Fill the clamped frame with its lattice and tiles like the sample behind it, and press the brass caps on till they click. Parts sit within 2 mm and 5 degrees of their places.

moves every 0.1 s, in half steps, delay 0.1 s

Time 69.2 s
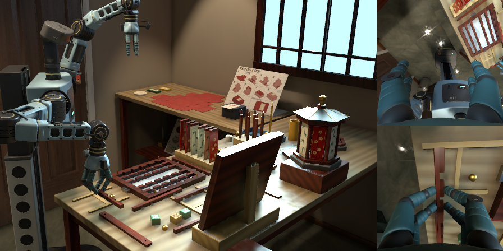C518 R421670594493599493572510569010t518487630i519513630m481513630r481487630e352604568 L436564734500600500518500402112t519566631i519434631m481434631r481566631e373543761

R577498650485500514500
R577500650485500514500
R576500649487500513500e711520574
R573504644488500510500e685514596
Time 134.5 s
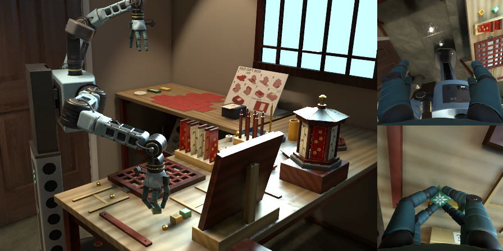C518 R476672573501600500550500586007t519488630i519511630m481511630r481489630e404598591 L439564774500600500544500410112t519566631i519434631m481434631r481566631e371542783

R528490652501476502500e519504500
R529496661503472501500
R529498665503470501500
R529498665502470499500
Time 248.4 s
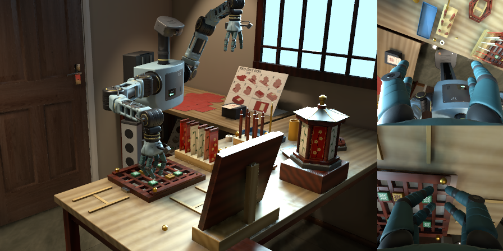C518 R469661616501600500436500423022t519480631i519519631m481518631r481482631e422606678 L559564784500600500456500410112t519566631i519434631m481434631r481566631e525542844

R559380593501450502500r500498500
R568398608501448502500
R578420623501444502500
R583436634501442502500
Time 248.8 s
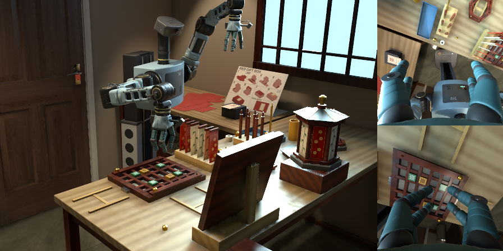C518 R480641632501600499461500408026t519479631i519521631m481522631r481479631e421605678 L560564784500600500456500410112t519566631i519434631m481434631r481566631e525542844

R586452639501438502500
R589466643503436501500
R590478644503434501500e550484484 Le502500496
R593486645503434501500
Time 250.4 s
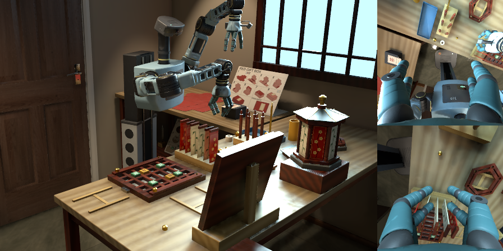C518 R543635728499600499588501452026t519479631i519521631m481522631r481479631e480593683 L560564784500600500456500410112t519566631i519434631m481434631r481566631e525542844

R548614581501466497500
R526636547502476496500
R509640521503486498500
R500630507e508558502
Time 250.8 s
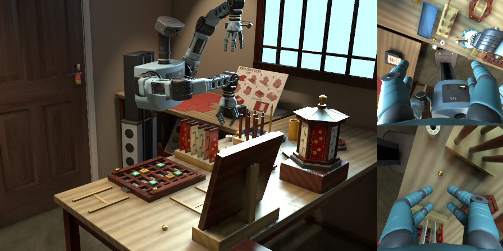C518 R552655741499600499595501470026t519479631i519521631m481522631r481479631e494599691 L560564784500600500456500410112t519566631i519434631m481434631r481566631e525542844

R498604504e504540502
R497576502e500528500
R498546501e501520502
R498526501
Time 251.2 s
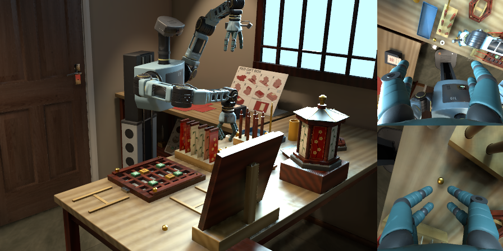C518 R552672742499600500596501472026t519479631i519521631m481522631r481479631e495607692 L560564784500600500456500410112t519566631i519434631m481434631r481566631e525542844

R498512501
hold
hold
hold
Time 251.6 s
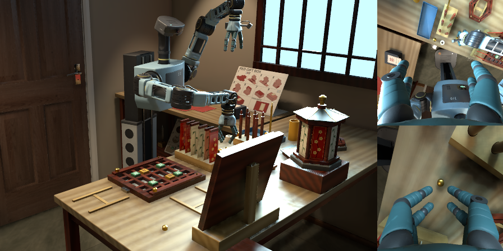C518 R552675742500600500596500472026t519479631i519521631m481522631r481479631e495609692 L560564784500600500456500410112t519566631i519434631m481434631r481566631e525542844

hold
hold
R497500499
hold
R497500499
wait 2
R499512498
R499526498
R498544497499498498500
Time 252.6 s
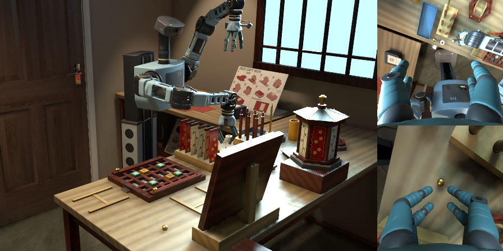C518 R552676742500600500596500472026t519479631i519521631m481522631r481479631e495609692 L560564784500600500456500410112t519566631i519434631m481434631r481566631e525542844

R499552498
R499546498
R498534501t500501500i500499500m500499500
R498520501t500503499i500494498m500495499r500505499
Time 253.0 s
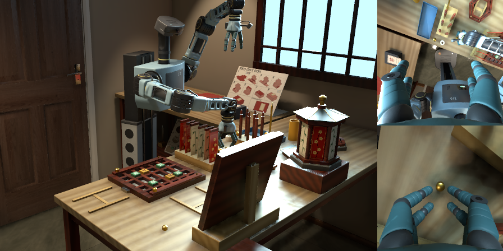C518 R552684741500600500596500473026t519479631i519521631m481522631r481479631e495613692 L560564784500600500456500410112t519566631i519434631m481434631r481566631e525542844

Rt500503500i500497500m500497500r500503500
R498502501t500503499i500495499m500496499r500504499
Rt500499501i500501501m500501501r500499501
Rt500502499i500496499m500496499r500504499
Rt500503501i500497501m500497501r500503501
Rt500504500i500496500m500496500r500504500
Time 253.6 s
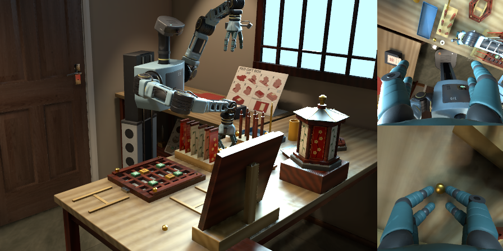C518 R552686741500600500596500473019t519481631i519517631m481518631r481482631e495614692 L560564784500600500456500410112t519566631i519434631m481434631r481566631e525542844

Rt500501501i500496501m500497501r500503501
Rt500498500i500501500m500496500r500504500
Rm500495500r500504500
Rm500495500r500505500
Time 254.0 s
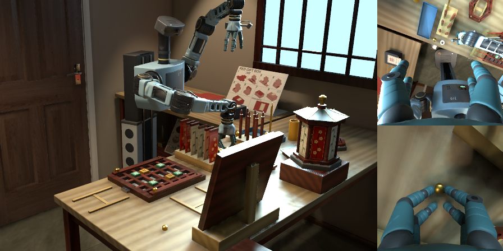C518 R552686741500600500596500473017t519482631i519515632m481513631r481487631e495614692 L560564784500600500456500410112t519566631i519434631m481434631r481566631e525542844

Rm500495500r500505500
Rm500495500r500505500
Rm500495500r500505500
Rt500503499i500496499m500497499r500503499
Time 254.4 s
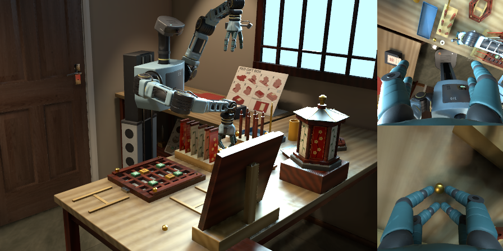C518 R552686741500600500596500473018t519482631i519516631m481507631r481493631e495614692 L560564784500600500456500410112t519566631i519434631m481434631r481566631e525542844

Rt500507498i500490497m500493496r500507496
Rt500505500i500495500m500497500r500503500
Rt500501500i500498499m500496499r500504499
Rt500504498i500493497m500491496r500508496
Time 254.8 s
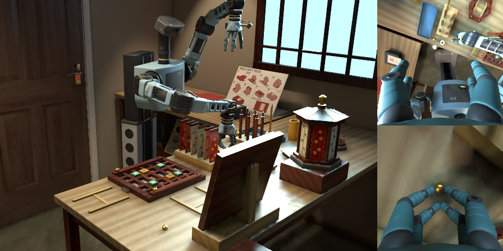C518 R552686741500600500596500473014t519484631i519514631m481507631r481493631e495614692 L560564784500600500456500410112t519566631i519434631m481434631r481566631e525542844

Rt500507497i500487494m500486493r500513493
Rr500513493
Rt500507497
Rr500513494
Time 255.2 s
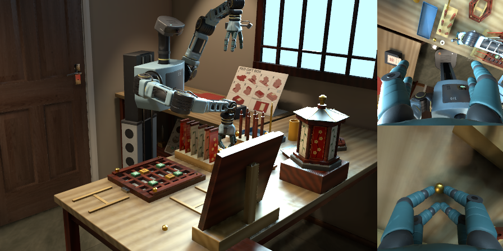C518 R552686741500600500596500473013t519484630i519513630m481506631r481494631e495614692 L560564784500600500456500410112t519566631i519434631m481434631r481566631e525542844

hold
Rt500507498
hold
R498496501
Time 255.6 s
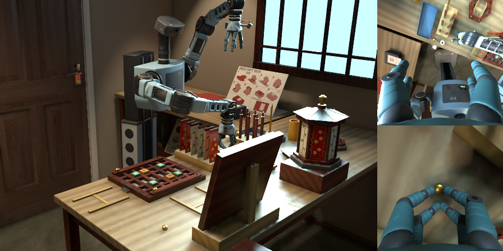C518 R552686741500600500596500473013t519484630i519513630m481506631r481494631e495614692 L560564784500600500456500410112t519566631i519434631m481434631r481566631e525542844

R498488501
R498470501
R497446499
R495418496e493462490
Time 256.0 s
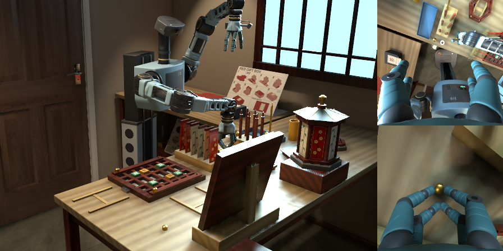C518 R552683741500600500596500473013t519484630i519513630m481506631r481494631e495613692 L560564784500600500456500410112t519566631i519434631m481434631r481566631e525542844

R491388494e491448487
R482364488e482438483
R474348479e471436478
R467344471e468434480
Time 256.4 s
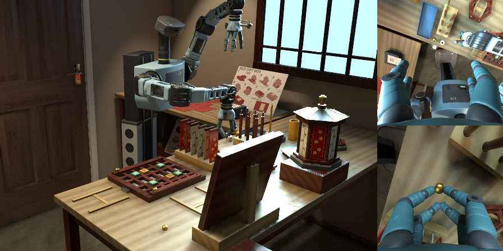C518 R550664740501600500596499473013t519484630i519513630m481506631r481494631e493605690 L560564784500600500456500410112t519566631i519434631m481434631r481566631e525542844

R462350468e464438481
R460368469e467446486
R465390473
R474420479
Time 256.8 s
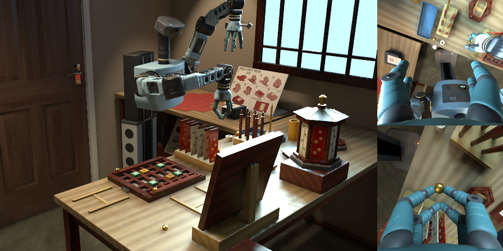C518 R544639734501600500596499473013t519484630i519513630m481506631r481494631e486594686 L560564784500600500456500410112t519566631i519434631m481434631r481566631e525542844

R484448487
R491472494
hold
hold
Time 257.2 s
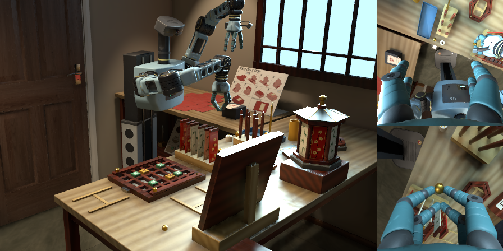C518 R541630732501600500596499473013t519484630i519513630m481506631r481494631e483591685 L560564784500600500456500410112t519566631i519434631m481434631r481566631e525542844

hold
hold
B497496504
B492490511
B486482519
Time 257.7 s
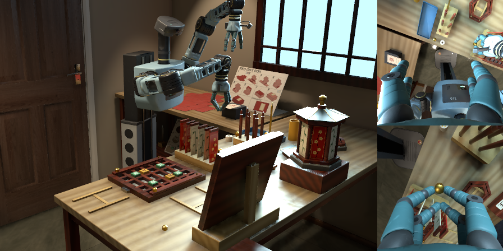C518 R541630732500600500596500474013t519484630i519513630m481506631r481494631e483590685 L559564784500600500456500410112t519566631i519434631m481434631r481566631e524542844

B481474527
B477467534
B473462540
B469456546
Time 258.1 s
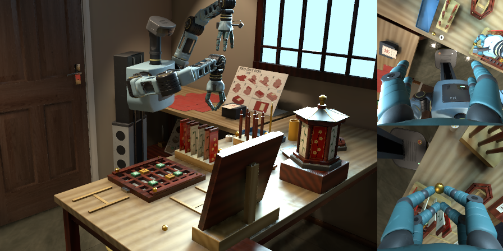C518 R533630732500600500598500482013t519484630i519513630m481506631r481494631e480590681 L547564786500600500464500407112t519566631i519434631m481434631r481566631e509542843

B465451551
B463448554
B462445557
R496498498 B461443559
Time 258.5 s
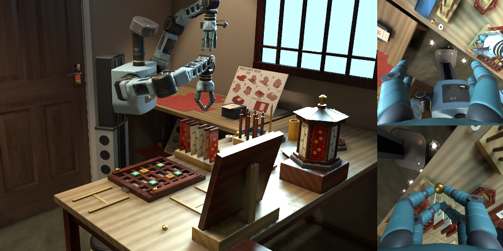C518 R521630732500600500600500498013t519484630i519513630m481506631r481494631e476590673 L525564787500600500479500402112t519566631i519434631m481434631r481566631e481542837

B460442560
B461443559
B462445557
B464448554
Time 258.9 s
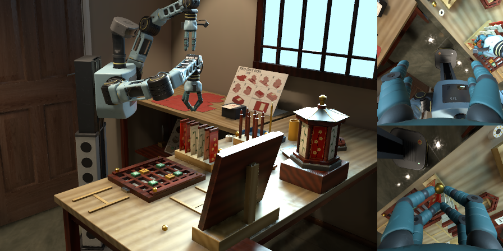C518 R506630728500600500599500515013t519484630i519513630m481506631r481494631e473590663 L501564783500600500497500400112t519566631i519434631m481434631r481566631e449542825

B466452550
B469456546
B472461540
B477468534
